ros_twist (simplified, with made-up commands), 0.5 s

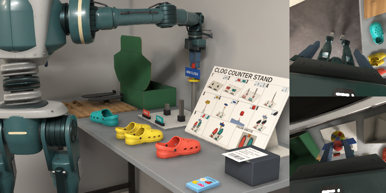R 429 -661 1047, 0 0 -100, -89 -46 0, 34. L 272 51 1078, 0 0 -100, 0 -100 0, 110. Base. Camera -1431 -455 1294, 98 1 -21, 1 -100 -1

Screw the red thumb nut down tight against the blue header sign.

right_twist: {linear: {x: 0.001, y: 0.000, z: 0.000}, angular: {x: 0.00, y: 0.00, z: -0.80}}
right_gripper: {position: 0.024}
left_twist: {linear: {x: 0.000, y: 0.000, z: 0.000}, angular: {x: 0.00, y: 0.00, z: 0.00}}
left_gripper: {position: 0.110}
cmd_vel: {linear: {x: 0.000, y: 0.000}, angular: {z: 0.000}}
